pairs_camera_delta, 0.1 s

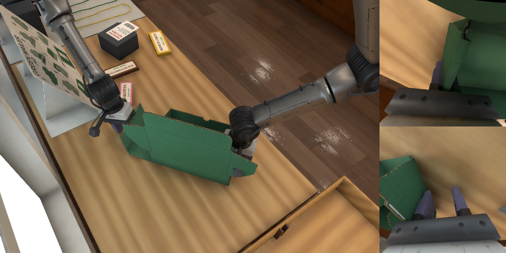R -212 5 1029, 23 65 73, -92 -11 38, 41. L 140 98 954, -2 60 80, -95 -27 18, 9. Base. Camera 858, 2 -60 -80

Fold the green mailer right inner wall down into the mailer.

R: position x=+1 y=+0 z=+0 rotation rx=+0.1 ry=+0.0 rz=-0.1 grip=+13 | L: position x=+0 y=+0 z=+0 rotation rx=+0.1 ry=-0.3 rz=+0.1 grip=-3 | base forward=+0 left=+0 turn_left=+0.0
